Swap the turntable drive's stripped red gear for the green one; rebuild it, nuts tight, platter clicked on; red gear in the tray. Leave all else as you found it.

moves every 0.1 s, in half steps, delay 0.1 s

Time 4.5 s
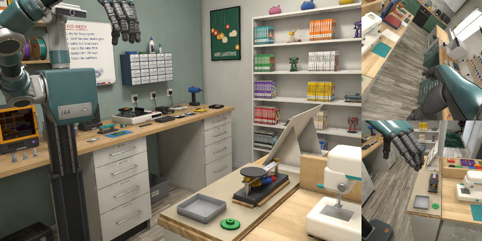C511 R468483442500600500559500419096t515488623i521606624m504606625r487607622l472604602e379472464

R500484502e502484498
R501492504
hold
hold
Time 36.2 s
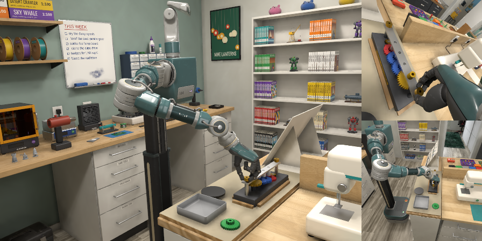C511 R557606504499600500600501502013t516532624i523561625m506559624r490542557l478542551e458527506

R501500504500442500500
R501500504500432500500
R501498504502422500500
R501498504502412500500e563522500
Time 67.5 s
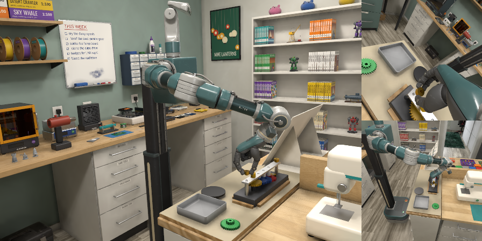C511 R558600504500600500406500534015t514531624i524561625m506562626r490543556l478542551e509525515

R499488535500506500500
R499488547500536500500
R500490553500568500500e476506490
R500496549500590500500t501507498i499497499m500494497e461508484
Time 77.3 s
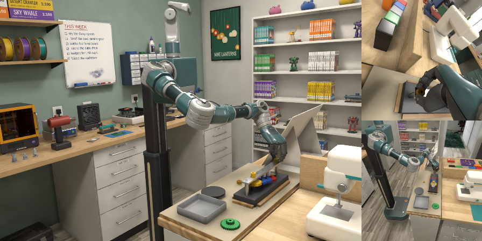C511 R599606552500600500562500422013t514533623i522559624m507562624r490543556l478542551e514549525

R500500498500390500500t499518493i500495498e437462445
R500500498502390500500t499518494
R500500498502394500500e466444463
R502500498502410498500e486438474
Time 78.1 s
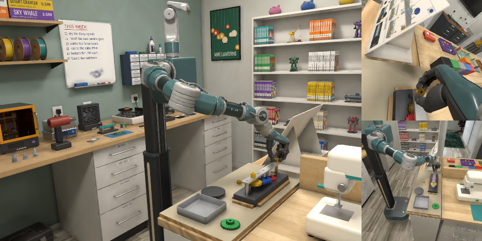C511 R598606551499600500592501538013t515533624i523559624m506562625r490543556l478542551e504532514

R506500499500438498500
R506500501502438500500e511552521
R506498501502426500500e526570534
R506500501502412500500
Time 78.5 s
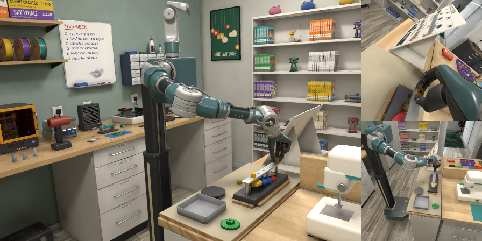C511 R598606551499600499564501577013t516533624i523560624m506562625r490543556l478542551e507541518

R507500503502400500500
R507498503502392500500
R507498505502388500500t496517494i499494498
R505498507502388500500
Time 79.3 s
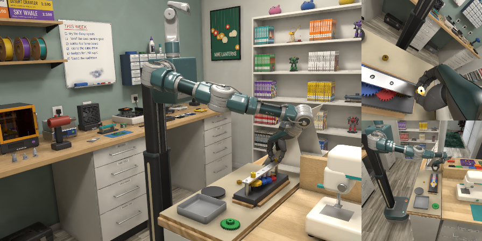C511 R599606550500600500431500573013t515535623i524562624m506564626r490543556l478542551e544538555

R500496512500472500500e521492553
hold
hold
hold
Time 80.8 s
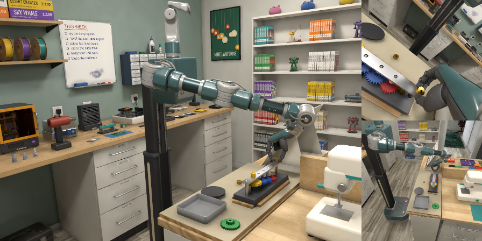C511 R599606550500600500423500564013t515534623i524561624m506563625r490543556l478542551e547537562

hold
hold
Re499504508
R500498512500492498500t498508497i499496498m500495498e500502502
R498496512500478498500t500501500i500499500m500499500e501502504
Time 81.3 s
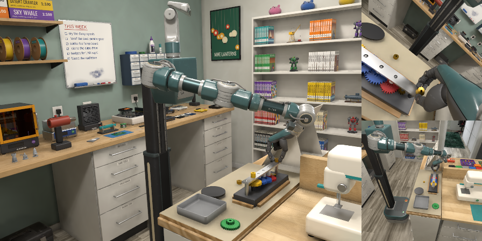C511 R599606550500600500423500563013t515534623i524560624m506563625r490543556l478542551e547538562

R496496513500474498500t500499500i500501500m500501500e503508518
R496498513500484500500t499498500i500501500m500502500e505508519
Rt499498500i500501500m500502500e502506514
Rt499498500i499501500m500503500
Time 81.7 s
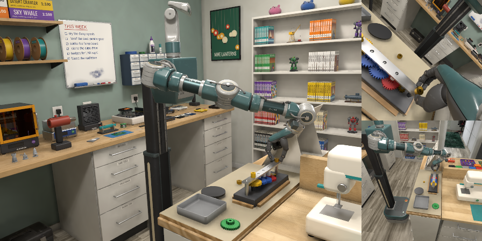C511 R600606551501600500415501553018t515532624i525564625m506565625r490543556l478542551e548538564

Rt500494500i499505500m500505500r500498502l500499501
Rt500493500i499507500r500499504l501498505
Ri500505500r500497505l500498504
Rt500497501r500499506l501499506
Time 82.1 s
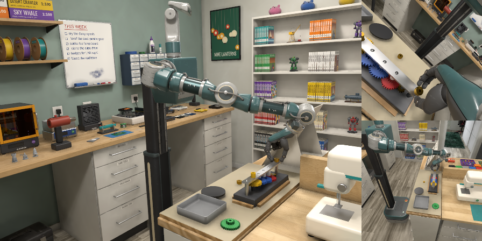C511 R599606551500600500415501552029t515526624i524570625m507570625r490541559l478540553e548539564

hold
Rr500501503l501499504
Rt501499500r500500502l500500502
Ri500500501r500500502
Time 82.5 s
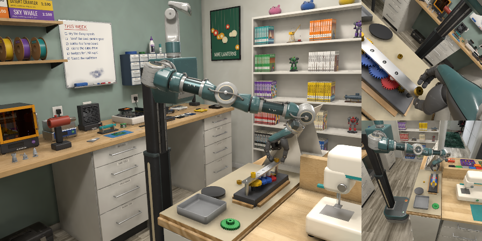C511 R599606551500600500415500553032t515523625i524571625m507570625r490540565l479539559e548538564

Rl500500501
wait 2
R496488501500516500500
R497480496500532500500e492508475
R497484496500536500500e475526457
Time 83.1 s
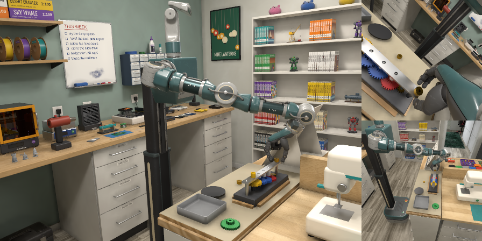C511 R600605551500600500419500559033t515523624i524571626m507570625r490540566l479539560e547539562

R492496503500536500500e468538450
R491500505502536502500e469532458
R493500505502536500500e474526464
R495500505500536500500e475524468
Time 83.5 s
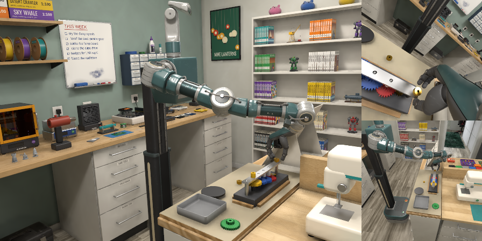C511 R599604551500600500438500578033t515523624i524571626m507570625r490540566l479539560e540547553

R496498503500538500500
R498500500500562500500e445530446
R498500502498590500500e417544424
R494500503500606500500
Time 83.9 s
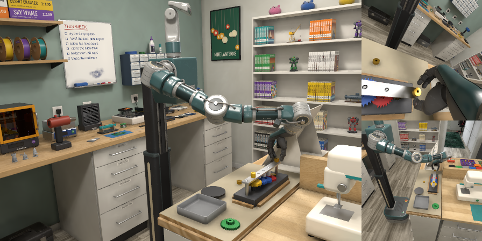C511 R599604551500600499473500596033t515523624i524571626m507570625r490540566l479539560e528554541

R495500505500610500500
R498500502500610500500
R501500504500610500500
R501500504498610500500
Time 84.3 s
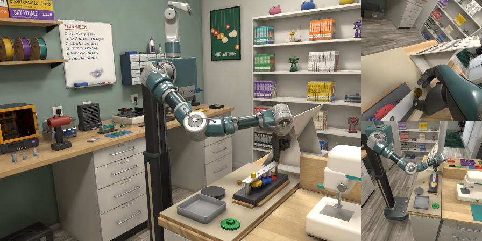C511 R599604551499600500550500587033t515523624i524571626m507570625r490540566l479539560e507569535

R501500504498610500500
R500498502498610498500
R500500502500610498500
R501500504500610500500
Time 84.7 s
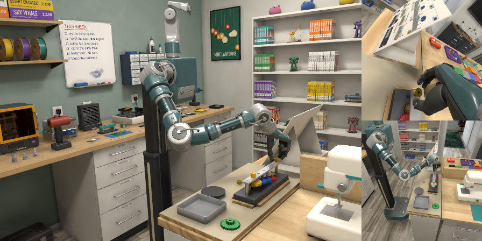C511 R599604551500600500597500524033t515523624i524571626m507570625r490540566l479539560e496578538

R501500506498610502500
R501500504496610503500e534526562
R501500504498610502500e547510555
R500500502498610502500
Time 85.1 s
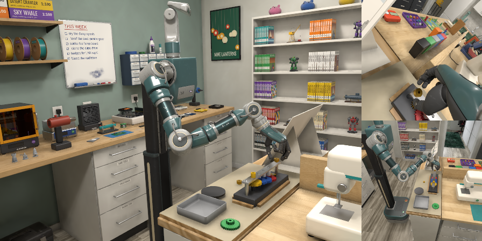C511 R599604551500600501584500447033t515523624i524571626m507570625r490540566l479539560e502584550

R500502502496606503500t500503500i500496500m500498500
R499508504496584503500t500508500i500491500m500492500
R499512504496556503500i500493500m500494500e540492536
R498510502498528502500t500507499i499496499m500497499r500500499l500500499
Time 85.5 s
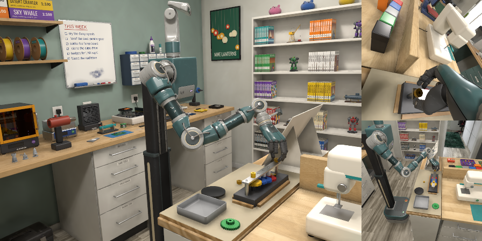C511 R599605551501600500532500405023t515527625i524565626m507566625r490540566l479539560e512584562

Rt500501500i500497500m500498500r500499500l501500500
Rt500499500i500496500m500495500r500500501
R498500502500498502500m500496500r500500501
R498500502500486502500t500503499i500498499m500499499
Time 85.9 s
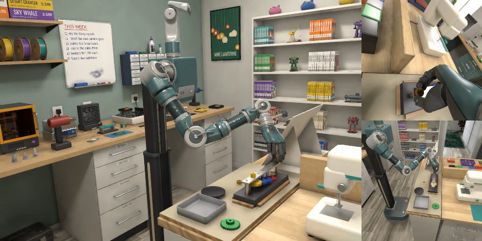C511 R599606551500600500525500403017t515529624i524561626m507562626r490540566l479539560e513583563

R499500504500468500500t500511497i499495498m499497498r500500498l500500498
R499500504500436500500t501519495i498491497m499493497r500500497
R498500502502408500500t501515496i499492498m500494498l500500497
R498500500502394500500i499492497m500493497r500500497l501500497e437490419
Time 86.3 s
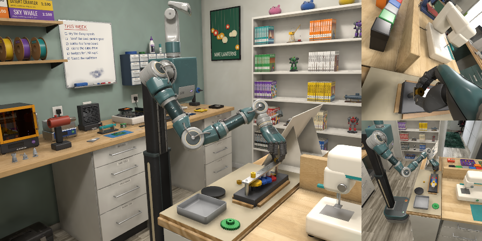C511 R599606551499600500556500417013t516532624i523560625m506561625r490540564l479539558e505584555

R498500500502392498500t501515495i499491497m500492497r500500497
R500500500502390498500t501518493i498490496r500500497l501500498
R500500502502390500500t500519493m500492496r500500497l500500498
R500500500502390500500l500500498
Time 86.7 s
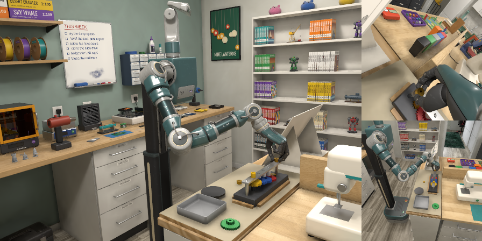C511 R599606551499600500598501483013t516532624i524559625m506561624r491540561l480539555e496578539

R500500500502390500500r500500497l500500498
R500498500504390497500
R500498500504390497500
R502498500502390498500m499492497r499501499l500501499
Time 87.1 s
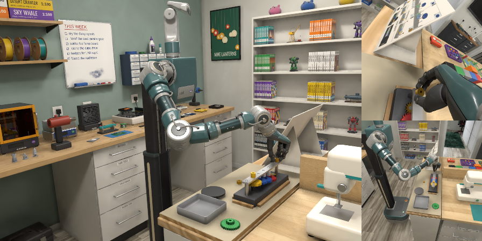C511 R598606551499600500581501559013t516532624i524559625m507561624r491540558l479539553e502568531

R502498502502390500500
R502498502502390500500
R502498502502390500500r500501499l500501499
R503498504502390500500
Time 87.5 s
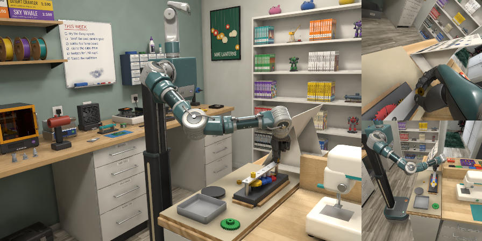C511 R598606551500600500514500599013t516533624i524559625m506561624r490541557l479540552e521557536

R503498504502390500500
R503498506500402500500t499518494r500502499l500501499e600422584
R501498506500416500500
R501496506500428500500
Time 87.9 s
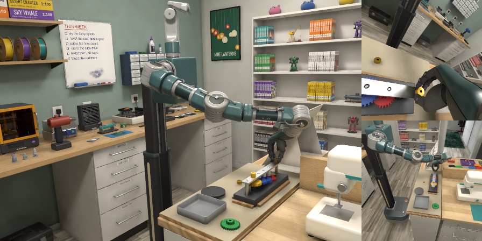C511 R599606550500600501443500582013t517533624i524560625m506561624r490542556l478542551e541542552

R499494506498454500500
R499496506498482500500
R497496507
hold
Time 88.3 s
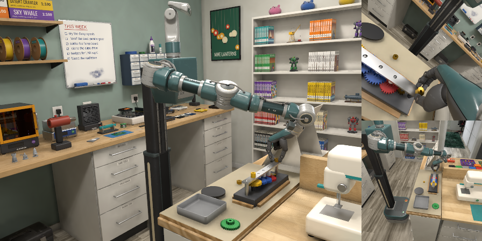C511 R599606550500600501423500564013t517534624i524560625m506562625r490543556l478542550e547538562

hold
hold
Rt498516494i497488496
hold
hold
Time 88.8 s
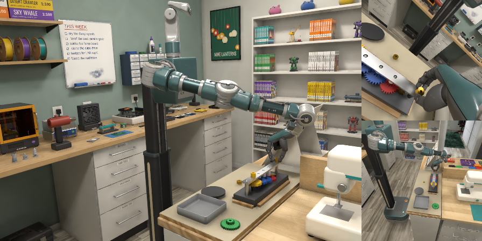C511 R599606550500600500423500564013t516534624i524560625m506562625r490543556l478542550e547538562

hold
hold
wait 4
R497496509500498500500t498514495i499490496m500492497
R497496509500486498500t499506498i499496499m500497499e500506512
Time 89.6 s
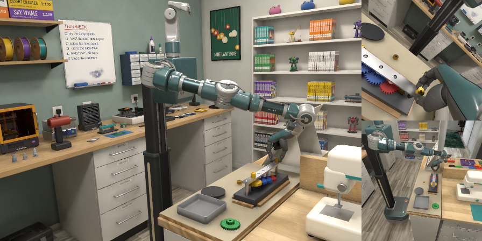C511 R599606550500600500423499564013t516533624i523560625m506562625r490543556l478542550e547538562

R495496509500474498500t500499500i500501500m500501500e505504519
R495496509500474500500e503500520
Rt500498500i500501500m500501500e502500516
Rt499498500i499501500m500502500
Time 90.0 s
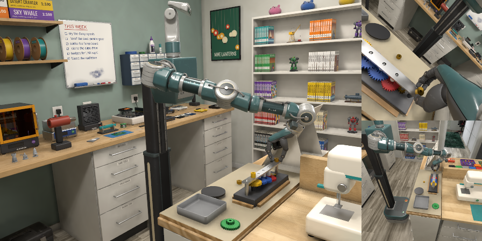C511 R599606551501600501415500553017t516531624i524562626m506563625r490543556l478542550e548538564

R493498507498500500500t499496500i499505500m500505500
R493498505t499493500i499509499m500506500r500499502l500499501e500500502
Ri500507499r500498506l501498505
Rr500498505l501497505
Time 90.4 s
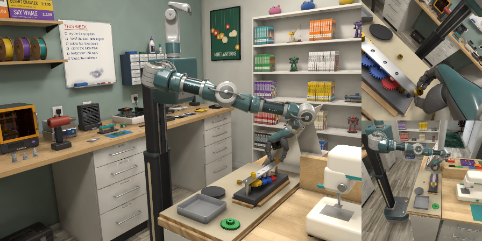C511 R599606551500600500415500552028t515526624i523569625m506569625r490542557l478541551e548538564

Ri501500500m500501500l501499506
Rr500498503
Rr500499503l500500503
hold
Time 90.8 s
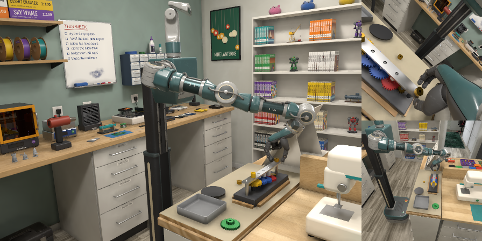C511 R599606551500600500415500552032t515523624i524571625m506570625r490540562l479540558e548538564

Rr500500502l500500501
Rl500500501
hold
Rr500501501
hold
R496492503500510500500
R498486502500524500500e493504483
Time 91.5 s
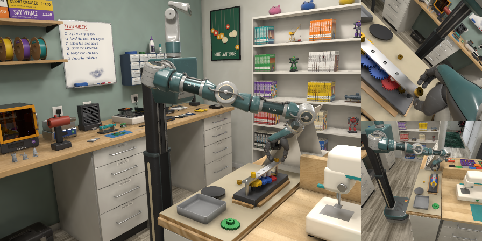C511 R599606551500600500415500553032t515523624i524570625m506570625r490540566l478539559e548538564

R500484500498536500500e476524461
R494492503500542500500e465544447
R491500505502544500500e461544447
R492500503500546500500e462534453
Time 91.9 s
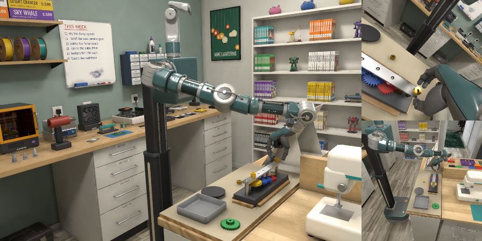C511 R599604551500600500432500574032t515523624i524570625m506570625r490540566l478539560e541545554

R494498503500548500500e463530455
R498498502500566500500e444534442
R498500502500592500500e419544424
R496500503500606500500
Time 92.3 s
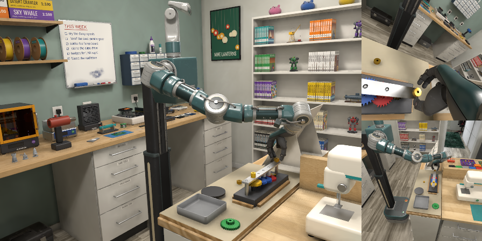C511 R599604551500600499470501595032t515523624i524570625m506570625r490540566l478539560e529554541

R494500503500610500500
R498500502500610500500e401560465
R501500504498610500500
R501500504498610500500
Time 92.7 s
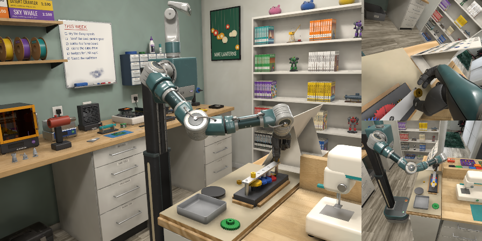C511 R598604551499600500548501588032t515523624i524570625m506570625r490540566l478539560e508566533

R500500502498610498500
R500498502498610498500e448546518
R500498502498610498500
R503500504498610500500
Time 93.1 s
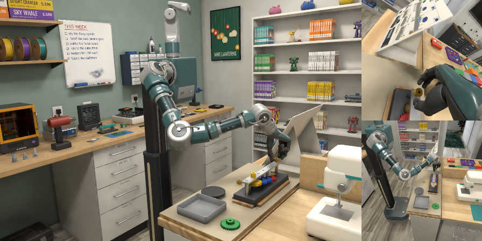C511 R598604551499600500597501526032t515523624i524570625m506570625r490540566l478539560e496576536

R503500504498610500500
R502500502498610500500
R500500502498610500500e547516557
R500500502498612502500
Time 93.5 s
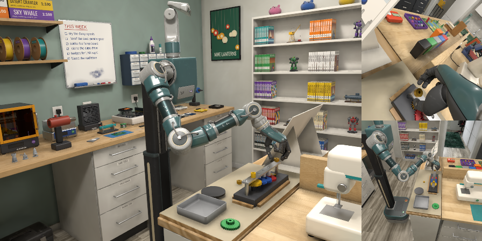C511 R599604551500600501586500449032t515523624i524570625m506570625r490540566l478539560e501583548

R500498500496610503500m500499500e573498566
R499506504496586503500t500506500i500494500m500493500
R499512504496558503500t500511500i500489500m500488500
R498512502498530502500i500489500m500490500
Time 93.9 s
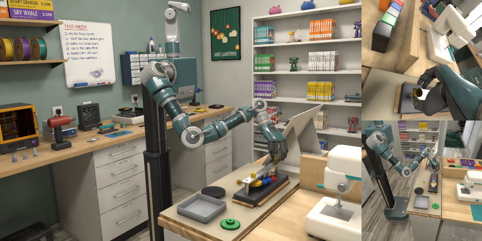C511 R599605551501600500534500406026t515526624i524567625m506566625r490540566l478539560e512583560

Rt500503500i500495500m500495500
R498500502500502502500i499500500m500498499
R499502504500500502500t501509497i499497498m500495497r500500498l501500498
R499500504500488500500t502518494i498493497m500491495r500500497
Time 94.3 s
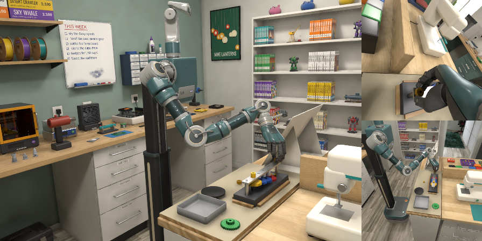C511 R599606551500600500525500403017t515530624i524562625m506561626r490540566l478539559e514583561

R499500504500470500500t502520493i498491497m499490495l501500497
R500500502500440500500m499489495r500500497
R500500502502410500500i499490497m499490496r500500497l500500497e443496432
R500500502502394500500t501518494
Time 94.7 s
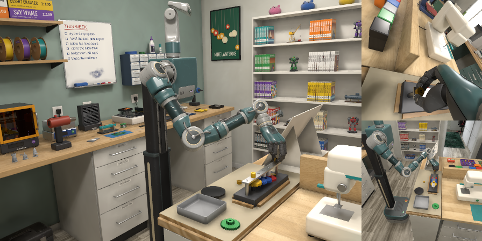C511 R599606551499600500554500416013t516532623i523561625m505560624r491540562l479539556e505583552

R500500502502390500500t500518494r500500497l500501498
R501500504502390498500t499518494i498492497l500501498
R501500504502392498500t498518494r499501497l500501498
R501500504502394500500
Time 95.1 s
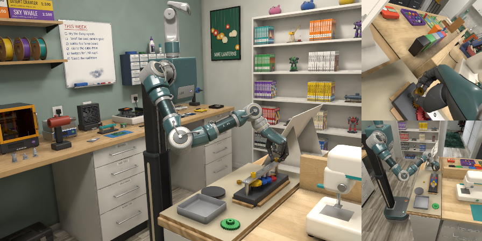C511 R599606551499600499598501481012t517532624i524560625m505559624r491540559l479540553e496577537

R500500502502394500500l500501498
R500498502504396499500
R500498502504396499500m501492497r500501499
R501498504502394500500
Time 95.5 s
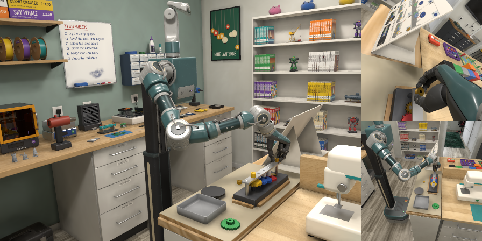C511 R598606551499600500584501555012t517532624i524560625m505559624r490541557l478541551e501567530

R501498504502392500500
R501498504502390500500t497518494r500502499
R501498504502388500500
R501498506502388500500
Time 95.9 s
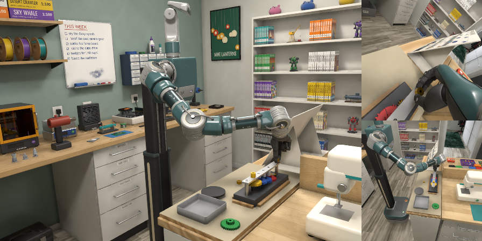C511 R599606551500600500520500598013t517533624i524560625m506559625r490543556l478541551e520557535

R501498506500390500500
R499498506500398500500
R497498507500408502500e594426595
R497498507498418502500
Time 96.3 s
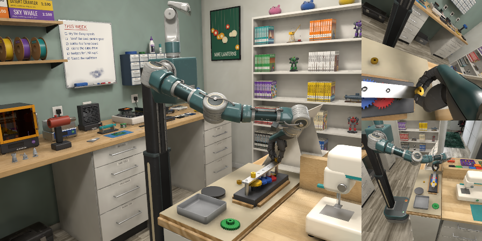C511 R599606551501600501446500584012t516533624i524561625m506559625r490543556l478541551e540543550

R497494505498448500500
R495494505498478500500
R495496505
hold
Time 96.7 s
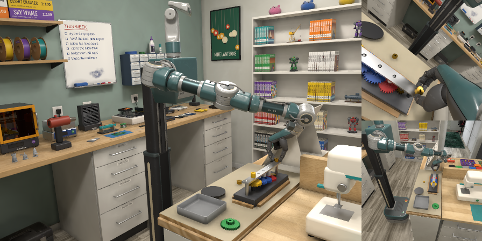C511 R599606551501600501423500563012t516534624i524562625m507560625r490543556l478541551e546538559

hold
Re509496521
hold
R493498507498496502500t498510496i499493498m499493497
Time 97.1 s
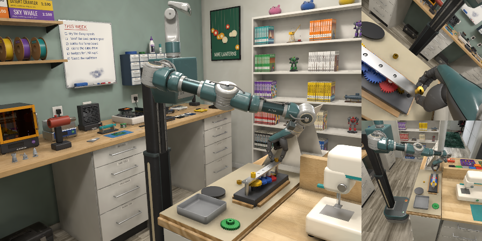C511 R599606551501600501423500563012t515534624i524562625m507560625r490543556l478541551e547538561

R493498509498482502500t500502499i500498499m500498499e507494519
R491496507498474500500t500499500i500501500m500501500e520482539
R493496505498482500500t500499500i500502500m501502500e513482534
R493496505t500499500i500503500m500503500e504492514
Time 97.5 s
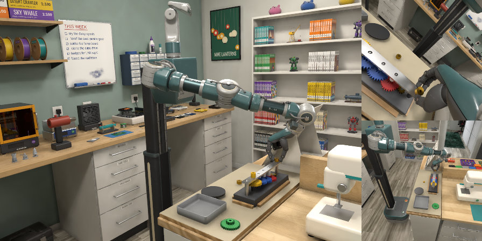C511 R599606551500600500415500553016t516531624i525563625m506561625r490543556l478541551e550535567

Rt500499500i500503500m500503500e498502498
R492498503500500500500t500494500i500507500m500508500r500499502l500499502
Rt500492500i499505500m500507500r500497503l501497503
Rt500494500r500499505l500498505
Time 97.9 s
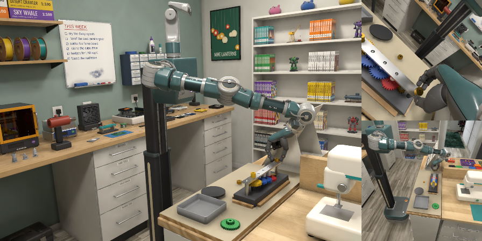C511 R599606551500600500415500552025t515528624i525568625m507567625r490542557l478541552e550535568

Rr500499503
Rm500501500r500501505l500500502
Rl501500502
hold
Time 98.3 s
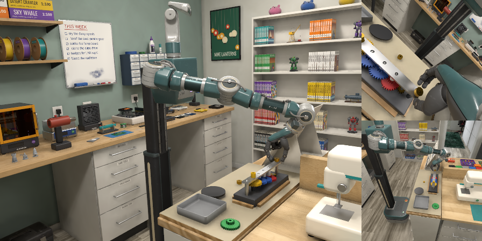C511 R599606551500600500415500552032t515523624i524570625m506570625r490541562l478539556e550535568

Rr500500502l501500502
Rl500500502
Rr500499501
Rr500499501
R494496503e494508489
R496492503500514500500e481526456
